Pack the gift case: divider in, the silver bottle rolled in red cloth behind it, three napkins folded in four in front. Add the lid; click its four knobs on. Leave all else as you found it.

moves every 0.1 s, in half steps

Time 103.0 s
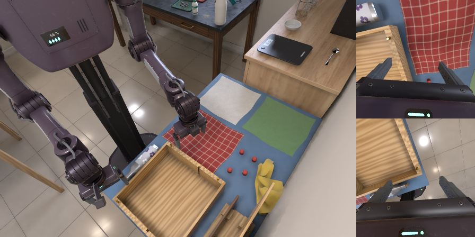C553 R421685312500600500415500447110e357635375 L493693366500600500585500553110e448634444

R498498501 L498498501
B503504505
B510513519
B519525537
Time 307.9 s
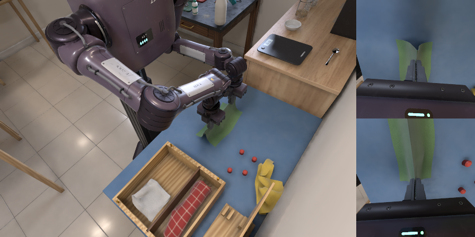C553 R516706387500600499575500434002e476602336 L543706421500600500575500434002e473651477

R496452491 L496452491e505504491
R496462480 L495460478
R496472465 L498470462
R496480452 L499480449
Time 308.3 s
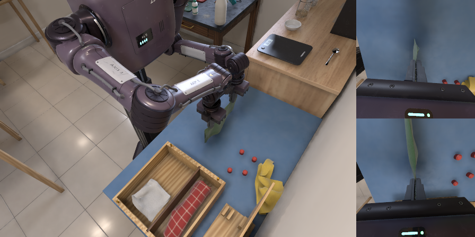C553 R515696382500600499575500434002e474596331 L543696414500600500576500435002e475652475

R496486441 L497488441
R496490437 L498492436
R497494439 L499494438
R497500439 L499498438
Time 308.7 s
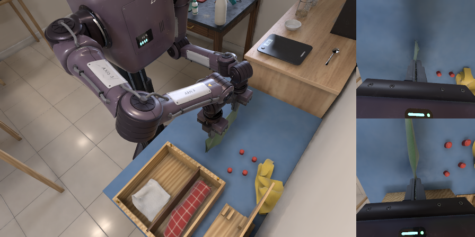C553 R515695367500600500575500434002e467593324 L543695400500600500575500434002e484654469

R499504438 L500504437
R499506440 L501506439
R500506442 L500506442
R501506454499500498500e484490487 L501504454
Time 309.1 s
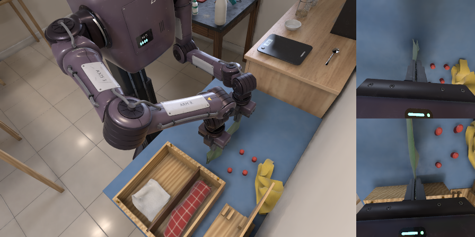C553 R515696355499600500575500434002e462592319 L544696388500600500576500434002e492655461

R501502470 L501502470
R500500485 L498500486
hold
hold
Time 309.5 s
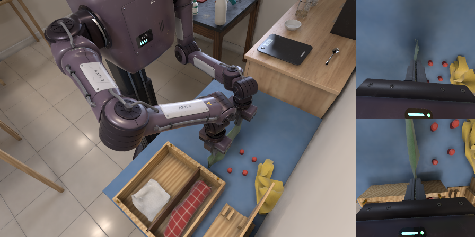C553 R516697351500600499575499434002e460591318 L544697383500600500576500434002e494654458

hold
hold
R498498501 L500500500
hold
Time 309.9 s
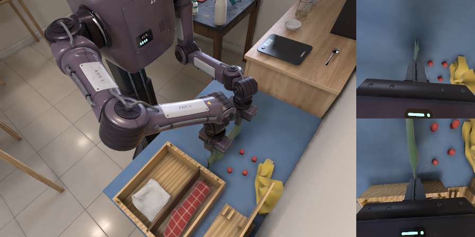C553 R515697351500600499575499434002e460591318 L544697383500600500575500434002e494654458

hold
hold
hold
hold
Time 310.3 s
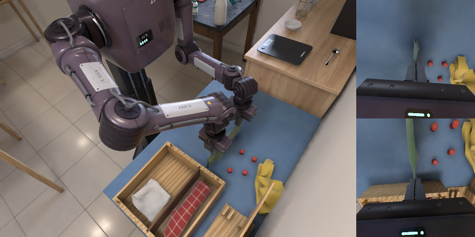C553 R515697351500600499575499434002e460591318 L544697383500600500575500434002e494654458

hold
R498500501
hold
hold
hold
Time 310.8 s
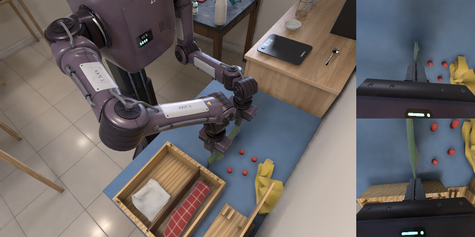C553 R515697351500600499575499434002e460591318 L544697383500600500575500434002e494654458

hold
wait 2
R495504504 L495504504
R490510508 L490510508
R484518515 L484518513499500498500
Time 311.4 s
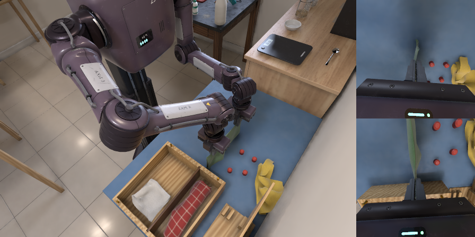C553 R514699352500600499575499434002e460591318 L543699384500600500575500434002e494654459

R479522517497500497500 L480522519497500497500
R474524521493500492500 L475524523493500494500
R471522525492500490500 L473522524492500490500
R471520525491500489500 L471520525490500487500
